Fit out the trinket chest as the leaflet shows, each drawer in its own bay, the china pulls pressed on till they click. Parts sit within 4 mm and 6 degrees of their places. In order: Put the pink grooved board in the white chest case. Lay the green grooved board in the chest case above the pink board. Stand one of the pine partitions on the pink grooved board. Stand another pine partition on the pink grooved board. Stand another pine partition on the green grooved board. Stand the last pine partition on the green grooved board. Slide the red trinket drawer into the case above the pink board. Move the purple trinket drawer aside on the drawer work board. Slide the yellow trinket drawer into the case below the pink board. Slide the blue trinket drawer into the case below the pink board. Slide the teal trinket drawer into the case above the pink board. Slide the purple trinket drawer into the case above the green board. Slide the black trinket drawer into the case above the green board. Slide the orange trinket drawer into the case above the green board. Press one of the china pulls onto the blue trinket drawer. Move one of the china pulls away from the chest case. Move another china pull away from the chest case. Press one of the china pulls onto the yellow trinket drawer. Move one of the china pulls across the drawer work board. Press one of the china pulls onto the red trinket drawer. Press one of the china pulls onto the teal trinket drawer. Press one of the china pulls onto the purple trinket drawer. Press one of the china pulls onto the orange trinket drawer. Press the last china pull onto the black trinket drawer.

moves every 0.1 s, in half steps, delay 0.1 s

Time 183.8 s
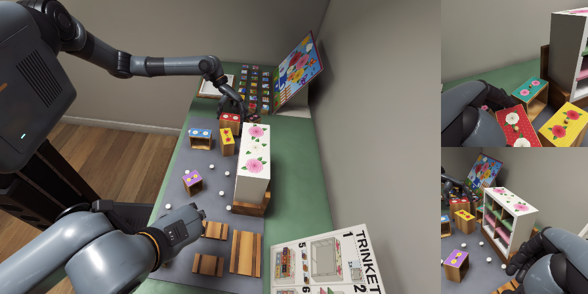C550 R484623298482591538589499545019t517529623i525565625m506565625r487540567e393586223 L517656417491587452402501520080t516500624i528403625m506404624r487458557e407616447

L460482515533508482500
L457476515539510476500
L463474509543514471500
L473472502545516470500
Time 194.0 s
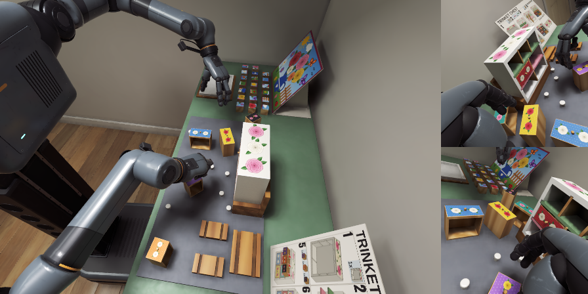C550 R484650346487597521583499556074t517501624i528592625m506592625r487540567e417615250 L500626418482596480429502570096t517512622i529395624m506394625r487460566e409566473

L512482497478494525500
L508490498488496515500
hold
hold
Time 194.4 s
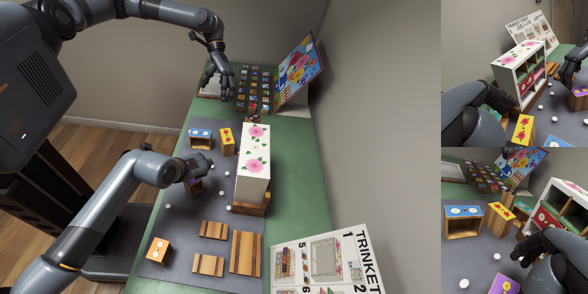C550 R485650346487597521583499556074t517501624i528592625m506592625r487540567e416615250 L501623418471591469427500568096t517512622i529395624m506394625r487460566e413570471

hold
R500516500
R500534500501498502500
R500544500
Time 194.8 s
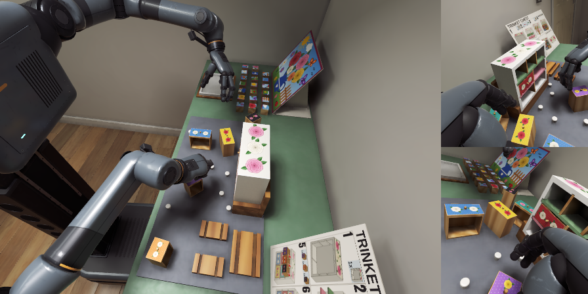C550 R484654346486597522583499556074t517501624i528592625m506592625r487540567e416615250 L501623418472591469427500568096t517512622i529395624m506394625r487460566e413570471

R500544500
R497536499
R497526499
R500512500
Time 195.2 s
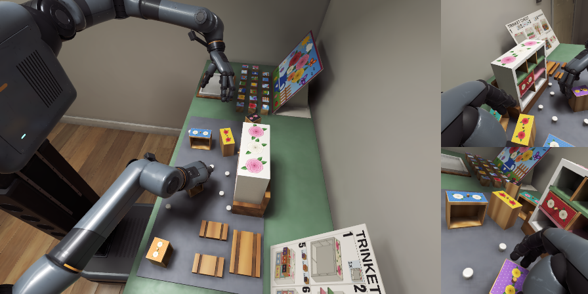C550 R484662346486597522582500557074t517501624i528592625m506592625r487540567e414617251 L501623418472591469427500568096t517512622i529395624m506394625r487460566e413570471

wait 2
R500500500
Rt500503500i500498500m500497500
Rt500509500i499492500m500492500
Rt500513500i499489500m500488500
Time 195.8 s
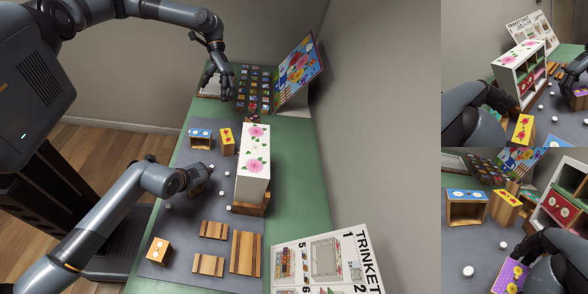C550 R484662346486597522582499557068t517505624i527589625m506589625r487540567e414617252 L501623418472591469427500568096t517512622i529395624m506394625r487460566e413570471

Rt500512500i499489500m500488500
Rt500501500i500499500m500499500
Rt500507500i500498500m500498499r500500499
Rt501515498i500494499m500494498r500500497
Rt501520497i499490499m500490498
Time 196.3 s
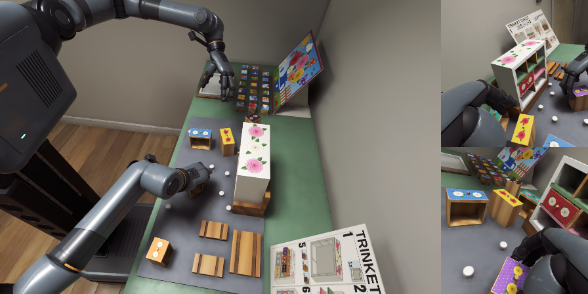C550 R484662346486597522582499557050t517514624i527581625m506581624r487540565e414617252 L501623418472591469427500568096t517512622i529395624m506394625r487460566e413570471

Rr500500497
Rt501520497i499487499m500488498r500500497
Rr500500497
Rr500500497
Rt502521496i499489498r500500497
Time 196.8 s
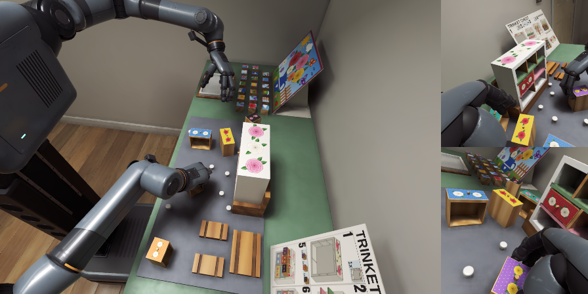C550 R484662346486597522582499557049t516515624i527580625m506580624r487540561e414617252 L501623418472591469427500568096t517512622i529395624m506394625r487460566e413570471

R500494500
R500488500r500501498
R500480500
R500474500
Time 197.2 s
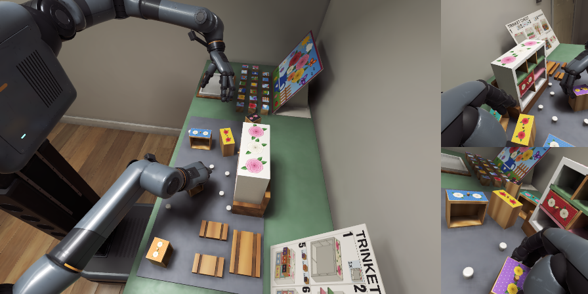C550 R484660346486597522582500557049t516514624i527580624m506580624r487541558e414617251 L501623418472591469427500568096t517512622i529395624m506394625r487460566e413570471

R500474500r500501499
R499480498
R499488498
hold
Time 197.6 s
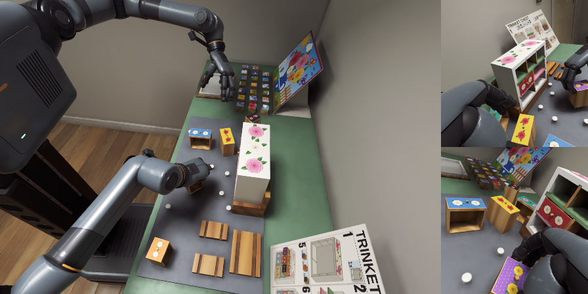C550 R484655346486597522582499557049t516514624i527580624m506580624r487542557e415616250 L501623418472591469427500568096t517512622i529395624m506394625r487460566e413570471

R500500500
hold
R501498497
R497484480500494500500
R494470457500488500500
R493464431500480500500
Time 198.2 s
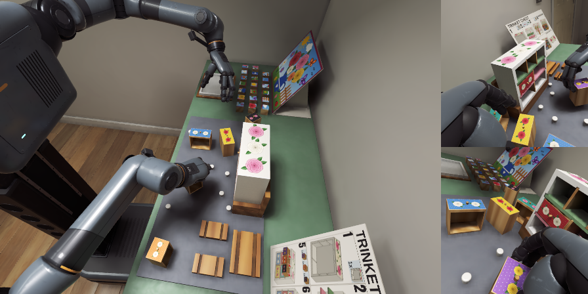C550 R484653343485597521581499559049t516514624i527580624m506580624r487542557e415612246 L501624418472591469427500568096t517512622i529395624m506394625r487460566e413570471

R490470415500476500500
R489490410500474500500
R490514412498474501500
R495534430498480501500
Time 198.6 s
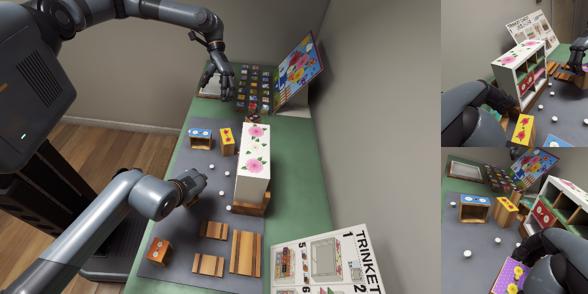C550 R482649325482597518569499573049t516514624i527580624m506580624r487542557e411599232 L501623418472591469427500568096t517512622i529395624m506394625r487460566e413570471

R497546453498486501500
R497544476t503522496i499489499r500501499 L500500500
R499532491
R499516498
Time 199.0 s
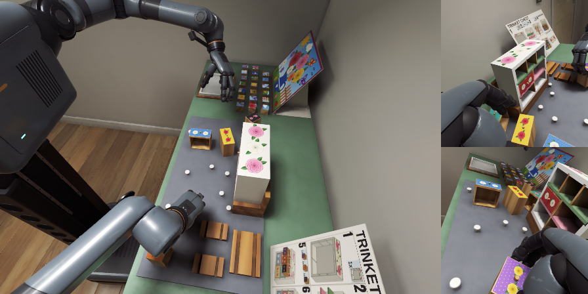C550 R481658316480597515562500578049t517514624i527580625m506580624r486543556e409598231 L501623418472591469427500568096t517512622i529395624m506394625r487460566e413570471

hold
hold
R500500500
R500502500500498500500
R500504500
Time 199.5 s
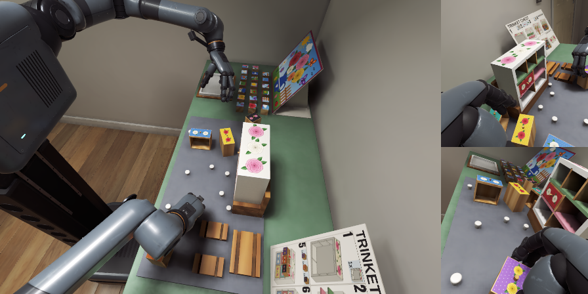C550 R481659316480597515562500578049t517515624i527580625m506580624r486543556e409598231 L501623418472591469427500568096t517512622i529395624m506394625r487460566e413570471

R500506500502498499500
R500508500
R500510500501498502500
R498508501
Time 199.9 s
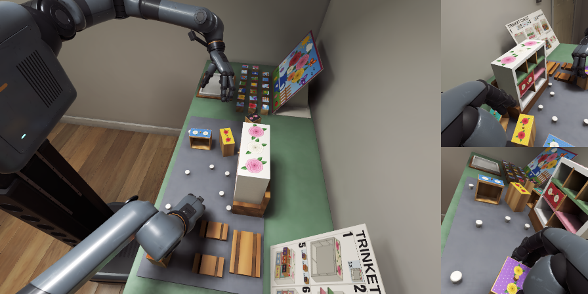C550 R481661316480597516561500579049t517515624i527580625m506580624r486543556e409599232 L501623418472591469427500568096t517512622i529395624m506394625r487460566e413570471

R500506500
R500504500
hold
hold
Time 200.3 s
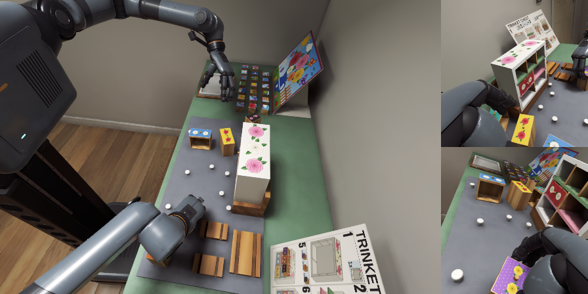C550 R481662316480597516561500579050t517514624i527580625m506580624r486543556e409599232 L501623418472591469427500568096t517512622i529395624m506394625r487460566e413570471

Rt501511499i500494500m500494499
Rt500499500i500499500m500499500
Ri500501500m500501500
Rt500499500i500502500m500502500
Rt500499500i500503500m500503500
Rt500498500i500503500m500503500
Rt500492500i501508500m500508500r500498504
Rt500490500i501509500m500509500r500497506
Rr500498507
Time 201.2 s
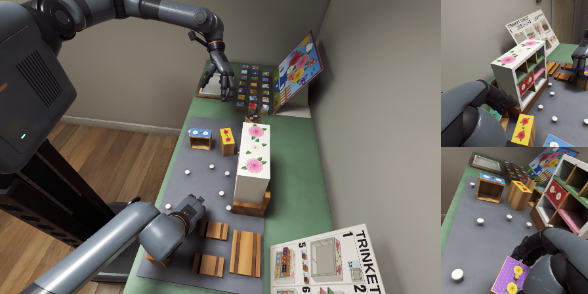C550 R481662316480597516561500579064t517507624i527588625m506587625r487542558e409599232 L501623418472591469427500568096t517512622i529395624m506394625r487460566e413570471

Rr500499506
Rr500500504
Rr500500503
R500496500
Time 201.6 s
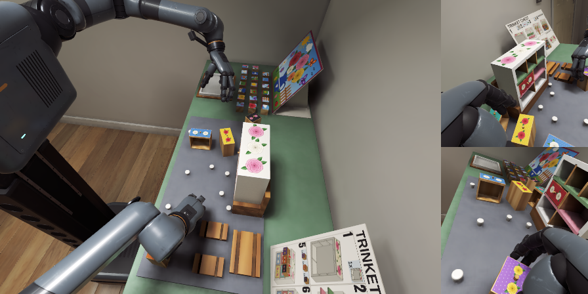C550 R481662316480597516561500579074t517501624i528592625m506592625r487540565e409599232 L501623418472591469427500568096t517512622i529395624m506394625r487460566e413570471

R500490500
R500480500
R500468500
R500462500
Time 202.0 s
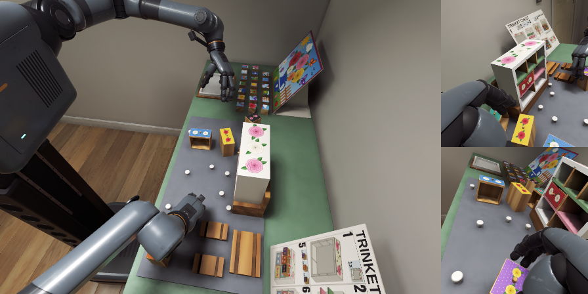C550 R481659316480597516561500579074t517501624i528592625m506592625r487540567e410597231 L501623418472591469427500568096t517512622i529395624m506394625r487460566e413570471

R500460500
R500466500
R500476500
R500486500
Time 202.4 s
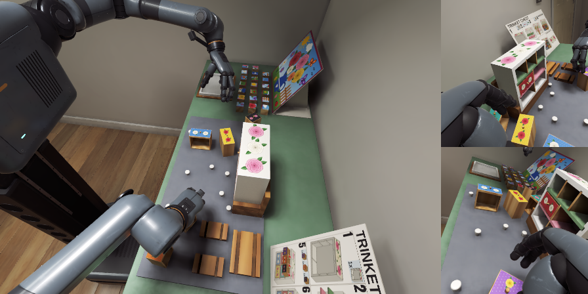C550 R481651316480597516561500579074t517501624i528592625m506592625r487540567e410595229 L501623418472591469427500568096t517512622i529395624m506394625r487460566e413570471

hold
hold
hold
R516482488496512500500 L512520485498512501500
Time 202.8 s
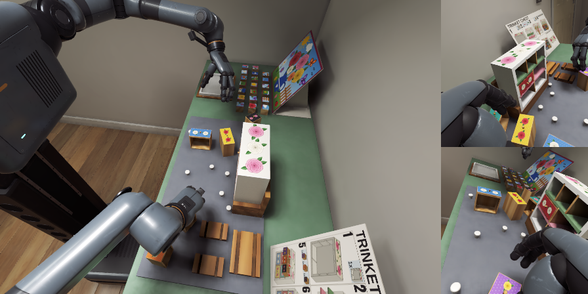C550 R481650316480597516561500579074t517501624i528592625m506592625r487540567e410594229 L501623418472591469427500568096t517512622i529395624m506394625r487460566e413570471

R533462473490526504500 L528542469498528504500
R545444458491536505500 L541560451498540504500
R545428451499542506500 L549572442497546507500
R521420447511540507500 L550576436497550507500
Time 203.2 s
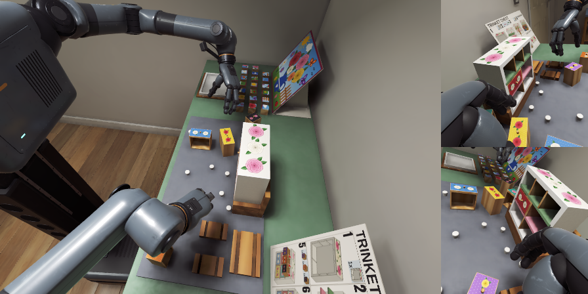C550 R489638308481597517579505562074t517501624i528592625m506592625r487540567e410589227 L509636409461589476448499585096t517512622i529395624m506394625r487460566e430585460

R496420444520534506500 L546572437498550504500
R474436450524524504500 L537560446499542503500
R464454464523514502500 L527546460499530503500
R475476482515506502500 L515526479500516500500
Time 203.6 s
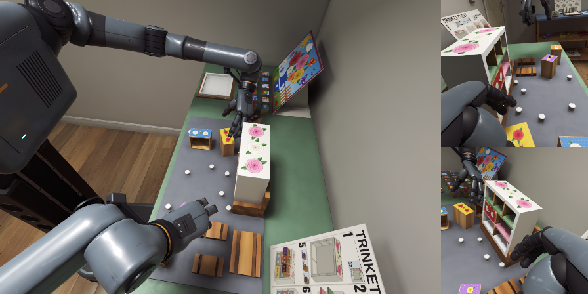C550 R485624298483592536589499545074t517501624i528592625m506592625r487540567e396576220 L517649397452587489477500597096t517512622i529395624m506394625r487460566e452590436

L505510497500506500500
hold
R502500503
L498502501
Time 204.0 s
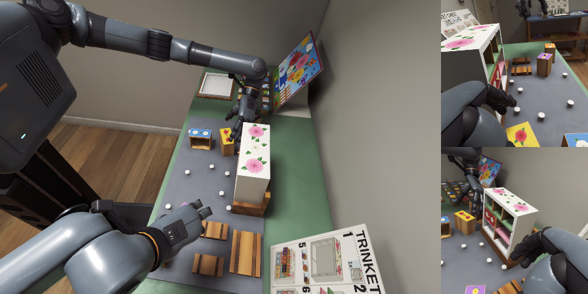C550 R484623298482591538589499545074t517501624i528592625m506592625r487540567e395575219 L517650397451587490480500598096t517512622i529395624m506394625r487460566e453590433

R498500497 L496516498
L494532499
L493542500
R501500502 L493546500
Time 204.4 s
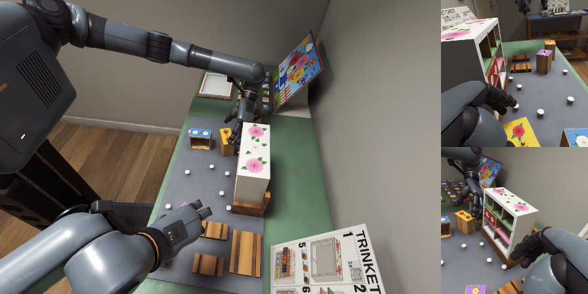C550 R484623298482591538589499545074t517501624i528592625m506592625r487540567e395575219 L516658397451587490480500598096t517512622i529395624m506394625r487460566e453592431

L493538500
L494526499
L497512499
hold
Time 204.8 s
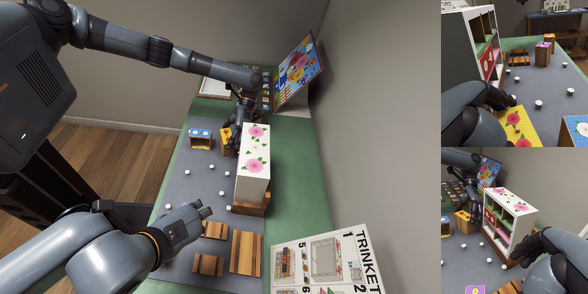C550 R484623298482591538589499545074t517501624i528592625m506592625r487540567e395575219 L515662396451587490480500598096t517512622i529395624m506394625r487460566e453594429

hold
Lt500497501i500502501m500503500
Lt500492501i499508501m500508500
Lt500488501i499511501m500512500
Lt500494500i499510500m500511500
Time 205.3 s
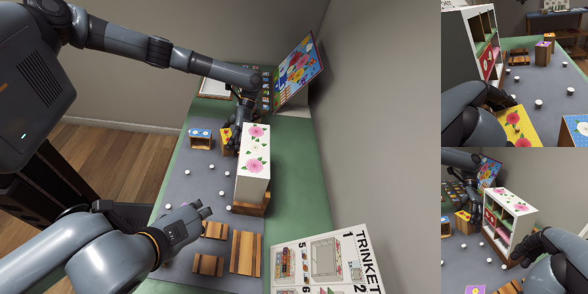C550 R484623298482591538589499545074t517501624i528592625m506592625r487540567e395575219 L515663397451587490480500598085t517504624i528403625m506402625r487460566e453594429

Lt500501500i500498500m500505500
Lt500494501i500499500m500501500
Lt501484502i500505501m500504500r500500498
Lt501476502i499511501m500508500r500500497
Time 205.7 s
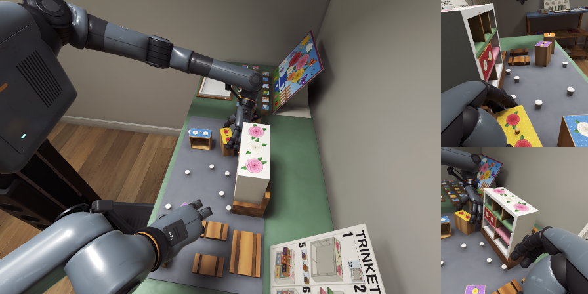C550 R484623298482591538589499545074t517501624i528592625m506592625r487540567e395575219 L515663397451587490480500598082t517502624i528404625m506404625r487460566e453594429

Lt501477501m500511500
Li499511501m500512500r500500497
Lr500500497
Lr500500497
L500498500r500500497
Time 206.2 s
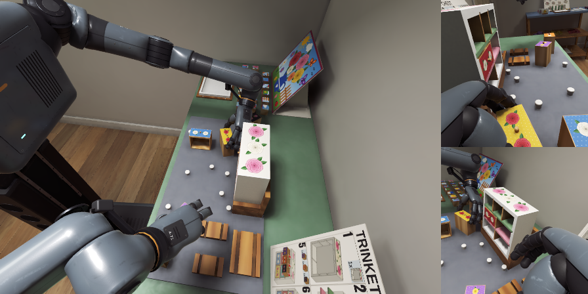C550 R484623298482591538589499545074t517501624i528592625m506592625r487540567e395575219 L515663397451587490480500598080t516501624i528404625m506404625r487460561e453594429

L500494500
L500486500r500499497
L497480499
L498476501e492488521
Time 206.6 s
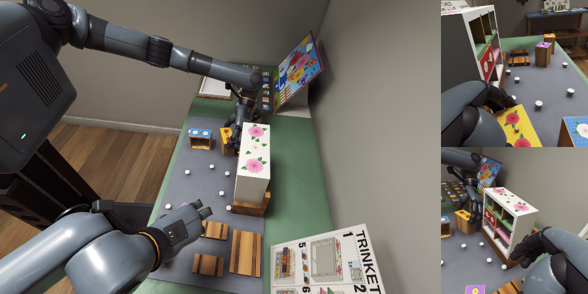C550 R484623298482591538589499545074t517501624i528592625m506592625r487540567e395575219 L515661396451587490480500598080t516501624i528404625m506404625r487459558e453594431

L498476501r500499499e494488518
L502478499
L500488500
hold
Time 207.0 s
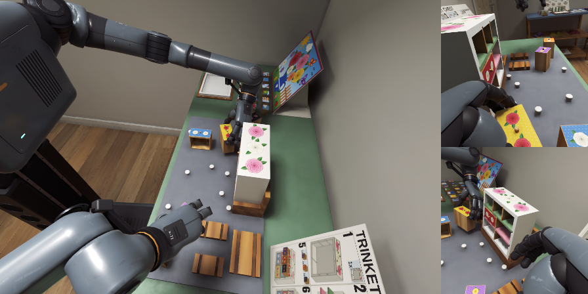C550 R484623298482591538589499545074t517501624i528592625m506592625r487540567e395575220 L515656397451587490480500598080t516501624i528404625m506404625r487458557e452592433

hold
hold
L485482507501500486500
L468466513501504471500
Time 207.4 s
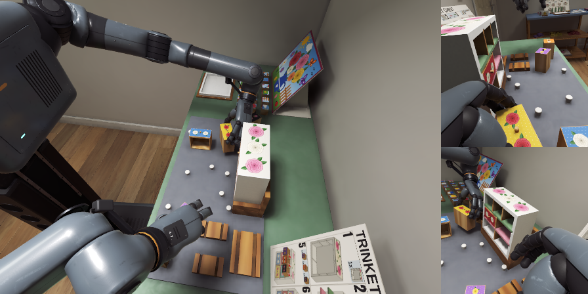C550 R484623298482591538589499545074t517501624i528592625m506592625r487540567e395575219 L514655397455589490480500598080t516501624i528404625m506404625r487458557e449592438

L452456513501506460500
L447454505501508452500
L447460490501510448500
L451472474501510445500
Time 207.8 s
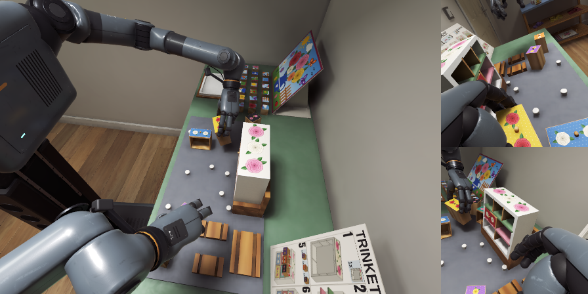C550 R484623298482591538589499545074t517501624i528592625m506592625r487540567e395575220 L505646398488599494487505599080t516501624i528404625m506404625r487458557e429590458

L457484461501510445500
L461494451501510445500e436486533
L467504443501510445500
L471512433500512446500
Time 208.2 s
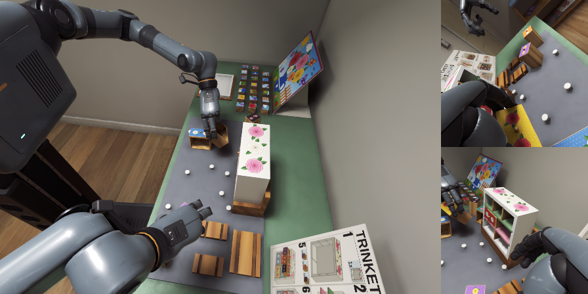C550 R484623298482591538589499545074t517501624i528592625m506592625r487540567e395575220 L498644389530595495496506600080t516501624i528404625m506404625r487458557e414587466

L475522421500512446500
L480530411501510445500
L486536405500508446500e449612440
L491542402501508448500e444622417
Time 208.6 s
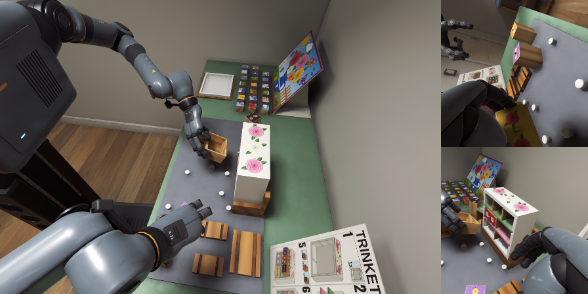C550 R484623298482591538589499545074t517501624i528592625m506592625r487540567e395575219 L494650370564576491507506600080t516501624i528404625m506404625r487458557e404604459

L498550402502508454500e452610403
L505550405501506460500e464588400
L513544422501504471500e482562414
L521534442502504480500
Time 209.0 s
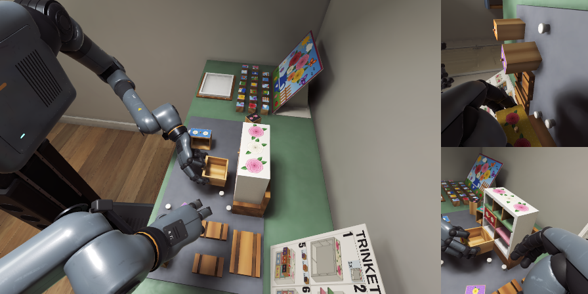C550 R484623298482591538589499545074t517501624i528592625m506592625r487540567e395575220 L496659350583554488513502599080t516501624i528404625m506404625r487458557e397623440

L527522467501502490500
L524510485500500496500
L516502495
hold
